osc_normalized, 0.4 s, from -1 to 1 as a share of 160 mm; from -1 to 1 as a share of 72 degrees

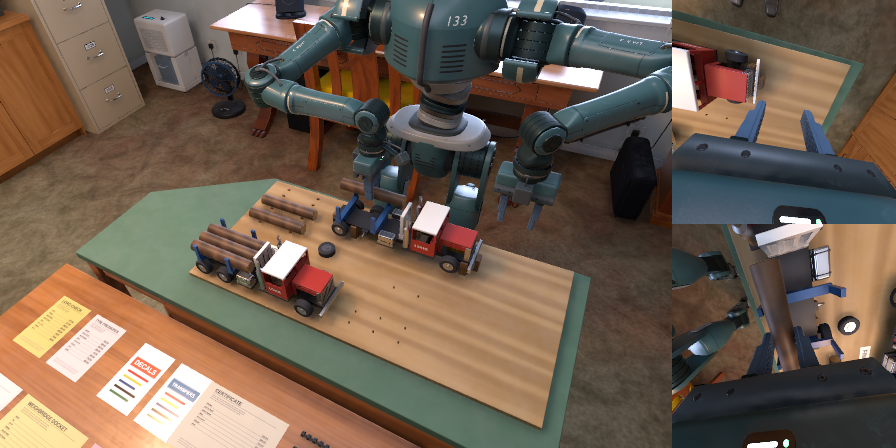R 352 -33 135, 0 -1 -100, 100 1 0, 29. L 365 306 187, 0 0 -100, -1 100 0, 50. Base. Camera 1116 342 845, -61 -39 -69, -49 87 -6

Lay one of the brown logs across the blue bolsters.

[0.002, 0.010, -0.051, 0.000, 0.000, 0.000, 0.68, 0.000, 0.000, 0.000, 0.000, 0.000, 0.000, 0.09, 0.000, 0.000, 0.000]
